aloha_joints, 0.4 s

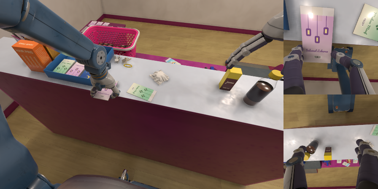R joints 161 0 81 0 -79 -90, 547 -225 242, 0 0 -100, 0 100 0, 126, tips 0 -75 146, 12 74 147, -12 74 147. L joints 158 10 121 -16 -30 100, 487 254 24, 12 -2 -99, 2 -100 2, 67, tips 0 8 142, 12 -77 146, -12 -77 145. Torso joints 754. Camera 154 20 510, 60 16 -78, 25 -97 0
[2.753, 0.178, 2.105, -0.277, -0.520, 1.745, 0.53, 0.000, 0.008, 0.142, 0.012, -0.077, 0.146, -0.012, -0.077, 0.145, 2.816, 0.000, 1.419, 0.000, -1.380, -1.571, 1.00, 0.000, -0.075, 0.146, 0.012, 0.074, 0.147, -0.012, 0.074, 0.147, 0.754]

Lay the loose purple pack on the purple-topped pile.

[2.796, 0.232, 1.924, -0.269, -0.757, 1.684, 0.42, 0.000, 0.000, 0.139, 0.012, -0.071, 0.149, -0.012, -0.070, 0.149, 2.813, -0.005, 1.416, 0.003, -1.382, -1.570, 1.00, 0.000, -0.075, 0.146, 0.012, 0.074, 0.147, -0.012, 0.074, 0.147, 0.754]
